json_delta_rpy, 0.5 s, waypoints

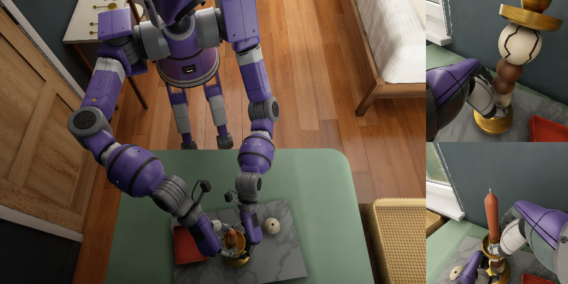R 691 18 1038, 2 57 -82, 100 -4 0, 16, tips 16 26 124, 16 70 125, 6 44 67, -10 40 59. L 690 25 862, 34 -63 -70, -88 -47 0, 29, tips 16 -17 124, 16 -77 125, 7 -45 63, -10 -43 56. Base. Camera 813 16 1828, -48 1 -88, 19 98 -9

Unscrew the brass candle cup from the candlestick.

{"right": {"position": {"x": -0.4, "y": 1.8, "z": 0.3}, "rotation": {"roll": 0.3, "pitch": 0.1, "yaw": -46.6}, "grip": 0.20, "thumb": {"thumb_x": -0.1, "thumb_y": -3.2, "thumb_z": 0.0}, "index": {"index_x": 0.1, "index_y": 0.9, "index_z": 0.0}, "middle": {"middle_x": 0.0, "middle_y": 0.0, "middle_z": 5.0}, "ring": {"ring_x": 0.0, "ring_y": 0.0, "ring_z": 5.0}}, "left": {"position": {"x": -0.4, "y": -0.4, "z": -5.8}, "rotation": {"roll": 0.2, "pitch": 0.5, "yaw": 0.0}, "grip": 0.15, "thumb": {"thumb_x": -0.3, "thumb_y": -26.0, "thumb_z": -6.0}, "index": {"index_x": 1.7, "index_y": 25.6, "index_z": -5.7}, "middle": {"middle_x": 0.0, "middle_y": -0.1, "middle_z": 0.0}, "ring": {"ring_x": 0.0, "ring_y": -0.1, "ring_z": 0.0}}}
